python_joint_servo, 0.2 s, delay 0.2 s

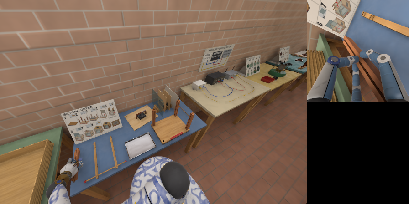R joints -96 101 -72 68 51 30 -123, 506 493 796, 76 -1 -65, -64 2 -76, 11, tips 0 -5 139, 17 4 144, -18 3 144. Torso joints 586. Base. Camera 14 112 1617, 66 -35 -67, -47 -88 0
arm.servo_j([-1.683, 1.758, -1.262, 1.192, 0.892, 0.525, -2.146])
arm.gripper.move(0.011)
arm.move_thumb(0.000, -0.005, 0.139)
arm.move_index(0.017, 0.004, 0.144)
arm.move_middle(-0.018, 0.003, 0.144)
torso.move(0.586)
base.move(0.000, 0.000, 0.000)

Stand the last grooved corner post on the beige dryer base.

arm.servo_j([-1.700, 1.713, -1.226, 1.280, 0.953, 0.483, -2.221])
arm.gripper.move(0.016)
arm.move_thumb(0.000, -0.005, 0.140)
arm.move_index(-0.022, -0.003, 0.116)
arm.move_middle(0.021, -0.003, 0.116)
torso.move(0.584)
